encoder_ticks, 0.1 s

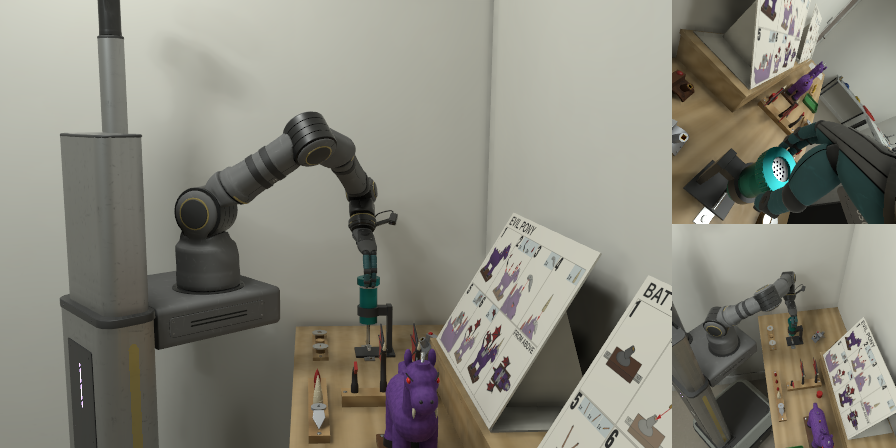R joints 57 53 66 106 113 -96 -16, 399 -126 175, 0 0 -100, -64 -77 -1, 56, tips 13 5 105, 20 73 105, 6 73 105. Torso joints 577. Base. Camera -657 -1263 540, 64 76 -15, 76 -64 0
2698,2647,2801,3260,3336,950,1866,56,13,5,105,20,73,105,6,73,105,577,0,0,2048

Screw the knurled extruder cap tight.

2808,2579,2877,3446,3159,1090,1621,56,12,5,105,20,73,105,6,73,105,577,0,0,2048
